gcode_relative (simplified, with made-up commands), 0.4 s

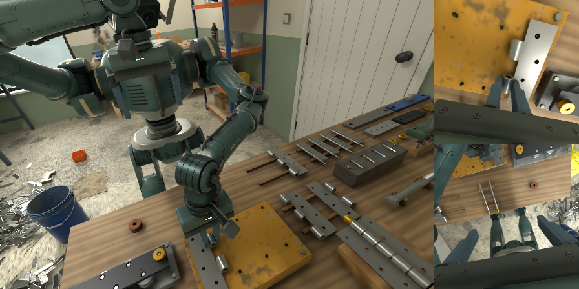R 351 -38 330, 0 0 -100, 0 -100 0, 110. L 548 -11 56, 1 0 -100, 1 -100 0, 18. Base. Camera 820 -66 509, -77 28 -57, 41 91 -10

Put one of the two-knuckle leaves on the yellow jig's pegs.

T2 G91 G1 X0.3 Y0.4 Z-4.5 A0.1 B0.2 C0.0 S31.8
